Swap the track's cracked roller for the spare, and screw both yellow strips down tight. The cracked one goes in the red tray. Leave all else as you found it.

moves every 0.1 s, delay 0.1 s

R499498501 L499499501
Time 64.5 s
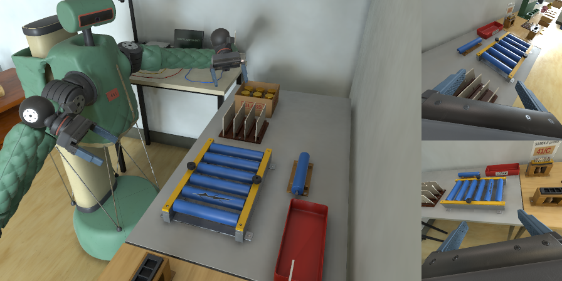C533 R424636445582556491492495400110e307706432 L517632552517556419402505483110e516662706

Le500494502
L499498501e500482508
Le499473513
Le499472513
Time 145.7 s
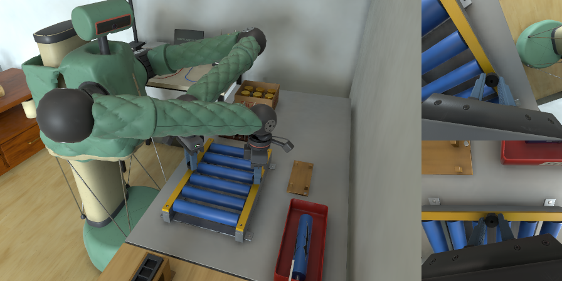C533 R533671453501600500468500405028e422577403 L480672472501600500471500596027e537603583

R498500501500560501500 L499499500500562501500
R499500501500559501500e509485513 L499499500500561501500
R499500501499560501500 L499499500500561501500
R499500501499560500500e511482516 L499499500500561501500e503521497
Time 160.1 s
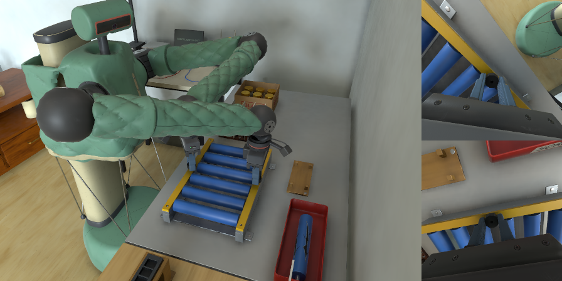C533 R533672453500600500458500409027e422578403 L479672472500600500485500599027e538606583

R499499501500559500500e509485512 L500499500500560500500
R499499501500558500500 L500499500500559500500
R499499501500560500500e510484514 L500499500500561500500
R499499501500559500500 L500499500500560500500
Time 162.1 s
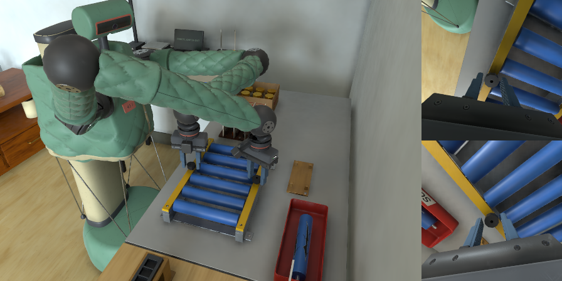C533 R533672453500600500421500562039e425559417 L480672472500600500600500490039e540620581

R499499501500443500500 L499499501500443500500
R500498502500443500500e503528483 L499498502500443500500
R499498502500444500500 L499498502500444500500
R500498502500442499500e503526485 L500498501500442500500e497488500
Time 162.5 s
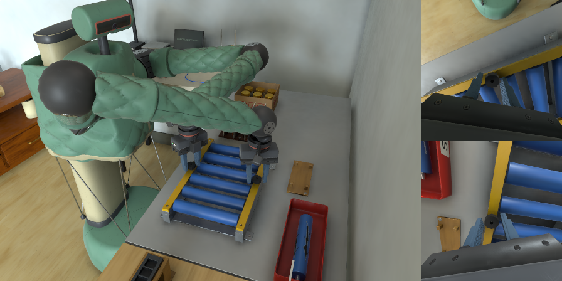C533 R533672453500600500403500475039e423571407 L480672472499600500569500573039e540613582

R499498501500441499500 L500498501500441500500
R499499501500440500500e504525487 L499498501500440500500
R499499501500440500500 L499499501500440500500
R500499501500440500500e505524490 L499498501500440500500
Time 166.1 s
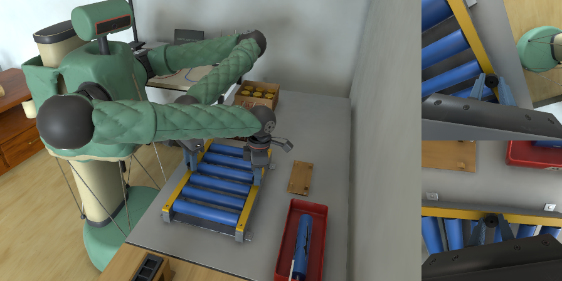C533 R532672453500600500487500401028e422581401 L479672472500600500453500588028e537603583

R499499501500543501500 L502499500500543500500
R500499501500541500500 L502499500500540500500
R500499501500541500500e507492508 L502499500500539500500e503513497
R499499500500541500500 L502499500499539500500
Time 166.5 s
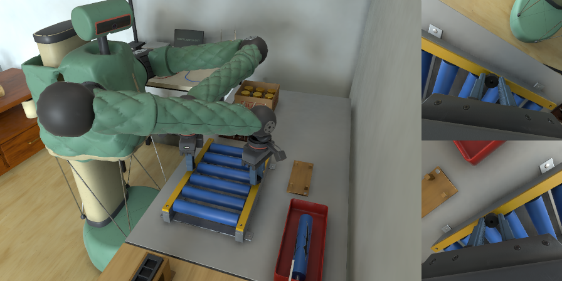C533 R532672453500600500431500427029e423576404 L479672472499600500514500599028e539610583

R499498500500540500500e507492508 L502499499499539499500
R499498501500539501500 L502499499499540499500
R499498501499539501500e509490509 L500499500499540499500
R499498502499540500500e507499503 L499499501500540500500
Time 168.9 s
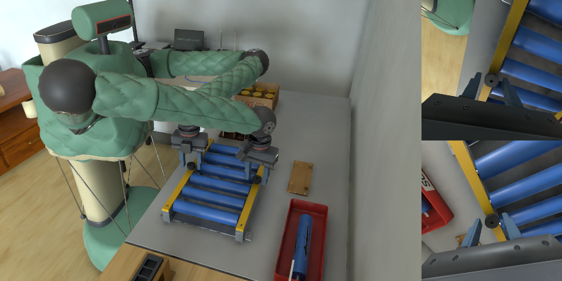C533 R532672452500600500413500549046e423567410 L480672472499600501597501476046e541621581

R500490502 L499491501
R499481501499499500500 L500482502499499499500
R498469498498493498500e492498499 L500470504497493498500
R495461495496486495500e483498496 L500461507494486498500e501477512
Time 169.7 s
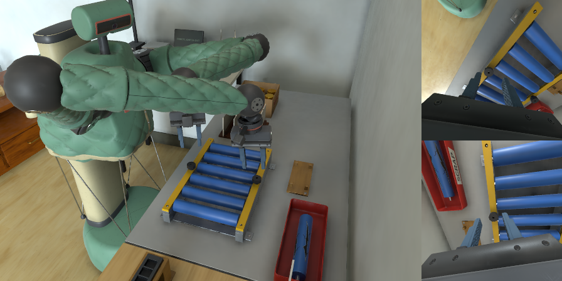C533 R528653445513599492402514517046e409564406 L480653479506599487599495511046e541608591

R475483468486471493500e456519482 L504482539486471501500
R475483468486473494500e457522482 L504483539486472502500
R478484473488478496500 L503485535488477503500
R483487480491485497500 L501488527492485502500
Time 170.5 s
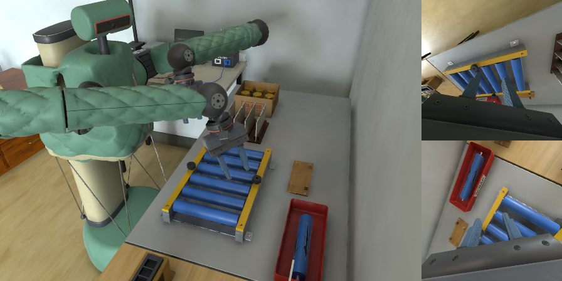C533 R516644427532592480410523463046e380575395 L481644500516593468581506558046e545602619

R499498502
hold
R499497502 L498498502
R499497502 L498498502
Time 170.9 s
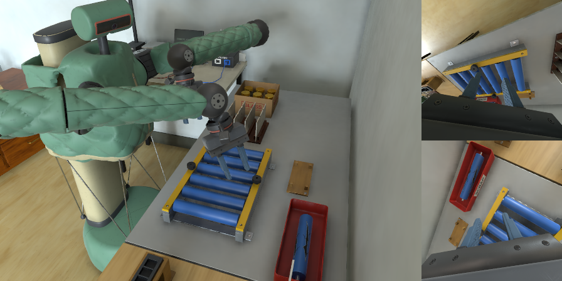C533 R516644427532592480410523463046e380575395 L481644500516593468581506558046e545602619

hold
hold
hold
hold
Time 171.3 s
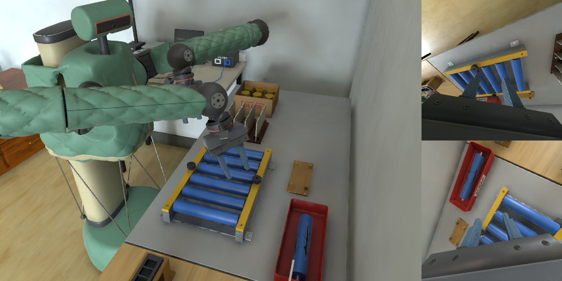C533 R516644428532592480410523463046e380575395 L481644500516593468581506558046e545602619

hold
hold
hold
hold
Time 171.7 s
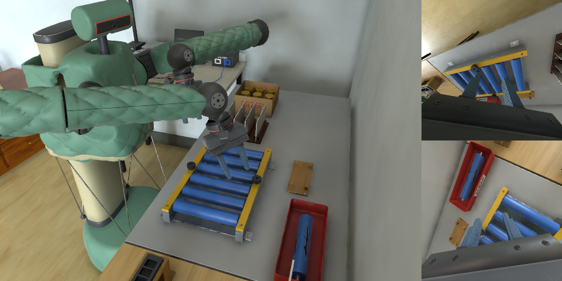C533 R516644428532592480410523463046e380575395 L481644500516593468581506558046e545602619

done
